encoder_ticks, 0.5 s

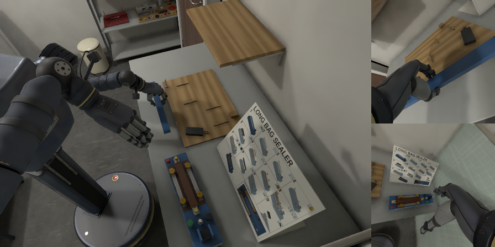R joints 116 15 -82 111 81 -98 94, 439 30 439, 0 0 -100, 100 0 0, 96, tips 15 -12 123, 21 106 124, 4 106 125, -13 107 122, -28 104 102. L joints -35 17 31 136 16 -74 26, 297 431 78, 1 0 -100, -83 -56 -1, 26, tips 15 -26 124, 23 -67 125, 6 -67 125, -10 -41 57, -22 -41 51. Torso joints 809. Camera 728 -245 931, -24 55 -80, 95 30 -8
3363,2224,1112,3307,2972,932,3115,96,15,-12,123,21,106,124,4,106,125,-13,107,122,-28,104,102,1651,2241,2401,3594,2227,1206,2340,26,15,-26,124,23,-67,125,6,-67,125,-10,-41,57,-22,-41,51,809

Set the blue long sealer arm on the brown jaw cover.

3363,2225,1112,3308,2973,932,3116,96,15,-12,123,21,106,124,4,106,125,-13,107,122,-28,104,102,1928,2260,2182,3567,2051,989,2432,11,19,-61,110,21,-50,119,5,-51,118,-10,-42,56,-21,-41,51,809
